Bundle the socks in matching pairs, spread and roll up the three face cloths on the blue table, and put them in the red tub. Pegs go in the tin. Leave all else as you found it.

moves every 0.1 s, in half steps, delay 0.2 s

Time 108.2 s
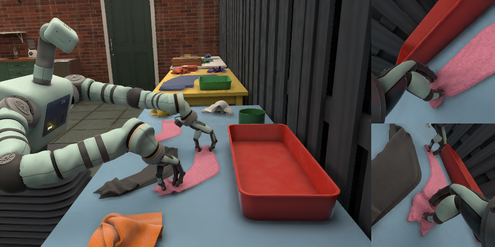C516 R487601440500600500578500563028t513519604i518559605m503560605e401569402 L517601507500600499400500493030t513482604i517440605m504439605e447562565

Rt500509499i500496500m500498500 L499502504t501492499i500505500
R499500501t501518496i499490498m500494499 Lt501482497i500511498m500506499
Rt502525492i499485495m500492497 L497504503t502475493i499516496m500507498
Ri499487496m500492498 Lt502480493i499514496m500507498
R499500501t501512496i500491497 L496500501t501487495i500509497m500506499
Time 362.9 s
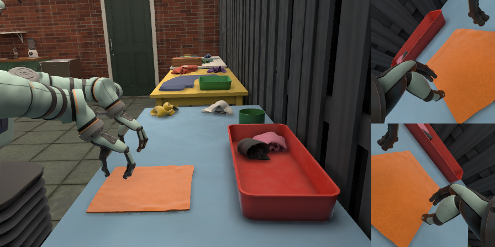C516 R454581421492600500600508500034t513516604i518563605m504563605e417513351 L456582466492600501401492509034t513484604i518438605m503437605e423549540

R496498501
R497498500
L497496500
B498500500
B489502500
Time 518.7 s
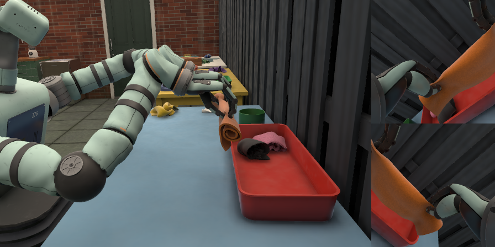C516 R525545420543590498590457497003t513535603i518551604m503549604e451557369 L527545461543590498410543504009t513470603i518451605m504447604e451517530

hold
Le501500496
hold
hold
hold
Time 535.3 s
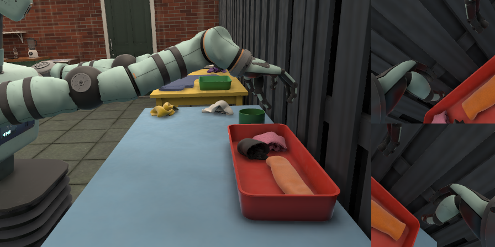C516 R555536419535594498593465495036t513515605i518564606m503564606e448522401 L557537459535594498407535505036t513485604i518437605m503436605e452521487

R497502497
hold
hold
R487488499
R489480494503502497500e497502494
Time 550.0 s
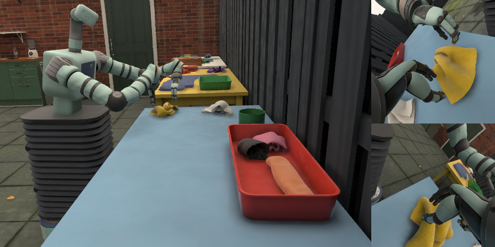C516 R454586648500600500487500599032t513517605i518562606m503562605e423565567 L484586669500600500504500600040t513487604i518435605m503434605e430560734

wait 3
R497496497
hold
hold
R499498499
hold
Rt500497500i500502500m500502500 Lt500502500i500498500m500498500
R494500500 L496500499500502500500
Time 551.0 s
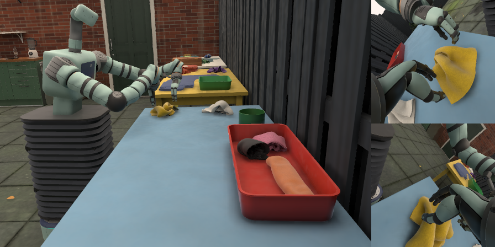C516 R454587648500600500487500599032t513517605i518562606m503562605e423565567 L484586669500600500504500600040t513487604i518435605m503434605e430560733

R493506501 L497506497i500498500
R492510503t500499500 L497512497
R490516504503498500500 L497516497499500499500
R490522504 L497520497
R493524504 L497524497497500500500
R497526506 L499526496
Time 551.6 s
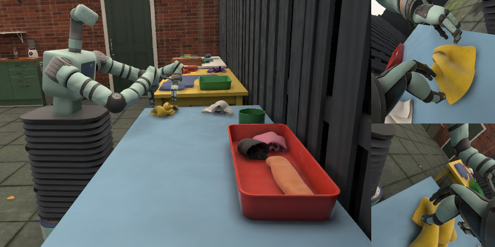C516 R452589649500600501487499599037t513515605i518564606m503564606e421567567 L483589669500600499505501600043t512488604i518433605m503432605e429561733

R501528507 L499528496
R503522506 L499524499
R504516501 L497516500
R506512500 L496510499
R504506501 L496506499
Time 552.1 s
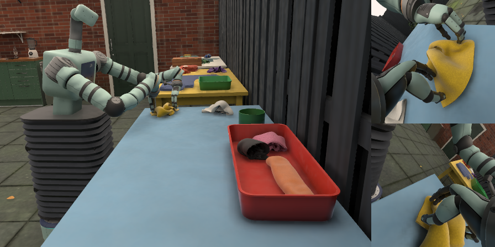C516 R452597651500600501487499599037t513515605i518564606m503564606e419572569 L484597668500600498505502600044t512488604i518433605m503432605e428566732

L499502499
R499498499
R499498499
L497498500
hold
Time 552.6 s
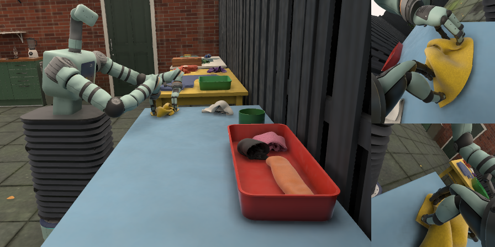C516 R454599651500600501487499599037t513515605i518564606m503564605e419572570 L483599668500600498505502600043t512488604i518433605m503432605e427567731

hold
R499500499 L497500500
R499504499 L497504500
R497506500
R497506500 L499502499
Li500499501
R499502499
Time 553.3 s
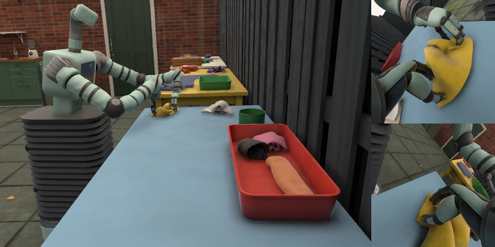C516 R454600651500600501487499599037t512514605i518564606m503564605e418573570 L483600668500600498505502600044t512488604i518432605m503432605e427567731

Ri500501500m501501500 L499502499
Rm501502500
L497502500
R499500499t500503500i500499500m500499501 Lt500498500i501502500m500503500
Rt501508499i500495499m500498500 Lt500494500i500504499m500502500
Rt501517497i499489498m500495499 Lt501485498i500510498m500504499
R497502500t502521495i499486497m500493499 Lt502477495i500516497m500507499
Rt502518495i499488497m500493499 Lt502479494i500515497m500508498
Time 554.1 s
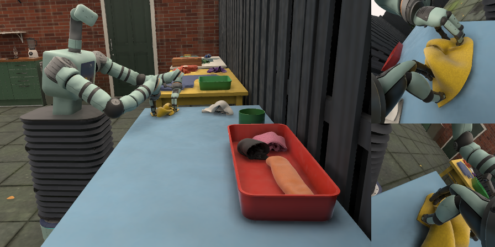C516 R454601651500600501487499599034t513517604i518563605m504563605e418573570 L483600668500600498505502600041t513487604i517434606m503434605e427567731

R499500499t501509497m500494499 Lt501488496i500511498m500507499
Rt500500501i500498500m500497500 Lt500499500i500504500m500505500
R499500499t500497502i501500501 L499500499t499504502i500500501m500502501
R499502499t499495502i501501501m500500501 Lt499505503
Ri500501501m500499501 L499502501t499505502i500499501
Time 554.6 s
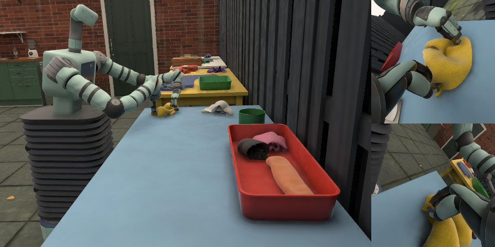C516 R454601651500600501487499599006t514534601i517550603m504555603e418573570 L483601668500600498505502600008t514466600i517448603m503443604e427567731

Rt499496501i500502501 Lt500504502
Rt500496501m500500501 Lt500503501i500498501
Ri500502501 Lt500503501
Rt500496501i500503501m500501501 Lt500504501i500497501m500499501
Rt500494501i500505501m500502501 L499502499t500506501i500494501m500498501
Rt500493501i500506501m500503501 Lt500508501i500493502m500497501
Ri500506501 Lt500507501i500492502
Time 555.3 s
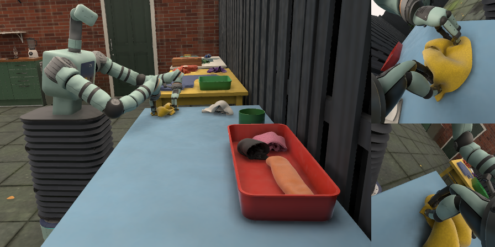C516 R454601651500600502487498599012t513528603i517551604m504555604e418573570 L483601668500600498505502600015t513473604i517448604m503443605e427567731

Rt500495501i501506501 Lt500507501i501492502
R499502499t499495501i501506501m499503501 L500502500i501492501
Ri501506501 Lt500505500i501492501
Rt500500501i500501501m499500501 Lt499500500i500497501m500501500
Rt501508499i500497500m500499500 L497500500t500493499i500503500m500503499
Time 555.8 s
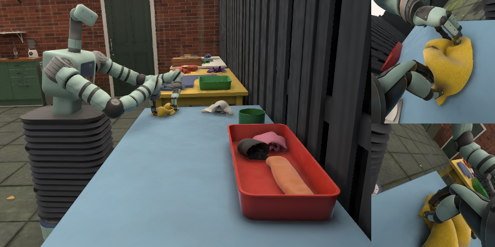C516 R454601651500600501487499599022t513522604i518556605m504557605e418573570 L483601668500600498505502600026t513481605i518443605m503441606e427567731

R499502499t502517495i500491498m500495499 Lt501484497i499509498m500505498
Rt502523492i500486496m500492498 L499502499t502478493i499514496m500507497
R499502499500500500500 Lt502480493i500513496m500506498
Rt501513495i499491497m500494499 Lt502486495i500510497m500505499
Rt501512495 L497500500
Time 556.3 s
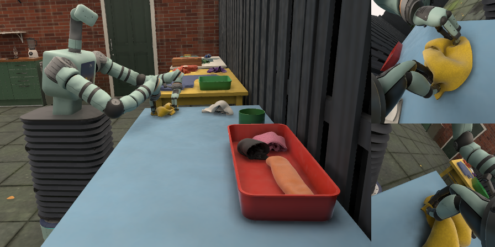C516 R454601651500600501487499599003t514535601i518549604m503552604e418573570 L483601668500600498505502600005t513466601i517451603m503447603e427567731

Rt501510496i499492497 L497502500t501490497m500504500
R497502497t501506499i500495499m501498500 Lt500494498i500506499m500503500
Rt501502500i500497499m501499500 Lt500497499i500504499m500502500
Rt500500501i500498500 Lt500499500i500503500m500501500
R497504500t500499501m500499501 Lt500501501i500502500
Lt500499500
Rt500504499i500496499m500498500 Lt500496499i500503499m500502500
R499502499t501506498i500495499 Lt500494498i500505498
Rt502513494i500490496m500495498 Lt501487495i500509497m500505498
Rt502518491i499487494m500493497 Lt502482492i499513495m501506497
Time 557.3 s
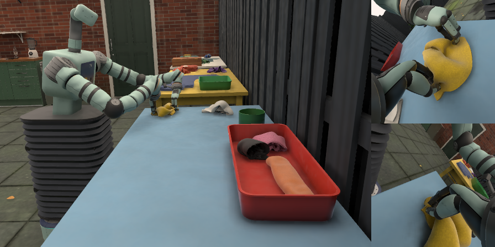C516 R454601651500600502487498599001t513534603i518548604m504549604e418573570 L483601668500600498505502600003t513467603i518452604m503451604e427567731

R497504497 Lt502482492
Rt502518492m500494498 Lm501506498
R499502499i500487495 Lt502482492i500513495m500506498
hold
hold
R499504499t503518491i500486494 Lt502481491i499513494m500507497
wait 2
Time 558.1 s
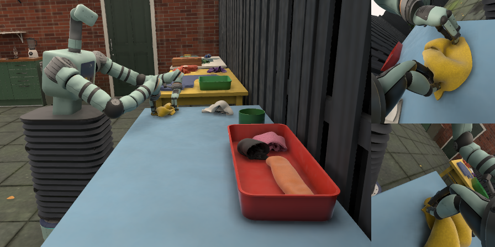C516 R454601651500600502487498599000t513535603i518548604m503548604e418573570 L483601668500600498505502600002t514466603i519453604m503451604e427567731

Rm500494498
R497498497 L499496501
R497490497t502518492 L499488501
R500476497 L499476499500496500500
R500462497t502519491m501494497 L497462497
R499450493501502501500 L496450496501492499500
R503442489501504501500 L497440494503482500500
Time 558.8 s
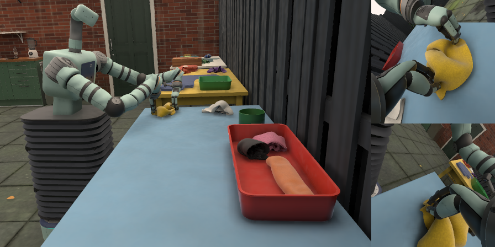C516 R454596651500600501487499599000t513536603i519547604m503547604e420571569 L483596668500600498503502600002t514466603i519453604m503452604e428565732

R508436483500504500500 L497436494500476500500
R513436476500504500500 L497438494499472501500
R514440475500506500500 L496440493499470501500
R514446475500506500500 L496444493500468500500
R514448475501506501500 L497448494499468499500
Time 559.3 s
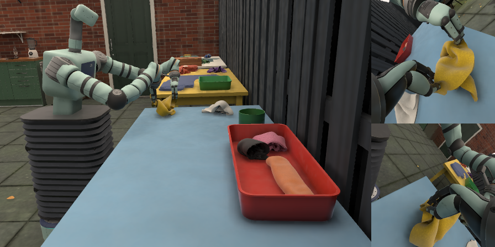C516 R456582647500600502490498600000t514536603i519547604m504547604e423562566 L483582667500600499483501599002t514466603i519453604m503452604e429559736

R514452475501506501500 L497454494499470499500
R515458473500506500500 L496456496499470499500
R515460473501506499500e503482492 L496458496497470500500
R514462475503506500500 L497462494497468500500
R515462476501506501500 L497462494499468499500
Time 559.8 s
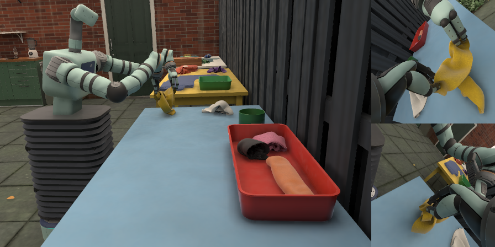C516 R461569640500600503496497600000t513536603i519547604m504547604e426553561 L483569665502600498454502589002t513466603i520453604m503451604e430552740

R517462474500506500500 L496464496499470499500
R517462474501506499500 L496462496499470499500e508480494
R517462474503506500500 L496460496499468499500
R515460476503506500500 L497460494499468499500
R517458477501506499500 L497458494500470497500
